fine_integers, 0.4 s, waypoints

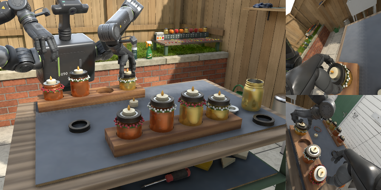R 364 -182 1077, 2 1 -100, 94 34 2, 49, tips 15 14 125, 24 79 126, 6 78 126, -10 40 66, -22 39 59. L 445 138 979, -1 2 -100, 44 -90 -2, 70, tips 15 -4 124, 24 -88 125, 6 -88 125, -10 -40 66, -21 -39 59. Base. Camera 1361 -455 1290, -75 56 -36, 60 80 0
36379,-18181,107733,18030,25611,260,4907,1500,1444,12504,2428,7854,12569,628,7848,12568,-964,4016,6581,-2173,3893,5946,44531,13815,97858,-30399,-7047,107,6978,1490,-363,12421,2383,-8840,12527,595,-8841,12515,-970,-4033,6589,-2101,-3936,5923,0,0,0

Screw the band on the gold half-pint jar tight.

36404,-18178,107720,18029,25611,250,4926,1507,1449,12506,2425,7862,12567,624,7856,12566,-966,4017,6595,-2157,3894,5950,44494,13779,97459,-30470,-6855,57,5210,1700,-3962,11925,2290,-6991,12436,594,-7097,12289,-966,-4028,6120,-2019,-4043,5481,7,15,1
